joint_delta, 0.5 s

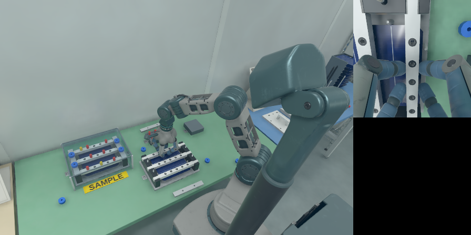R joints 65 -93 28 101 0 51 75, 483 40 63, 0 0 -100, 69 -72 0, 31, tips 0 -25 157, 25 0 157, 0 25 157, -25 0 157. Torso joints 550. Base. Camera -150 453 921, 62 -45 -64, -52 -85 10

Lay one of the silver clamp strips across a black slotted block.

R495505480495500525500514t500492500i507500500m500507500r493500500 B500500500
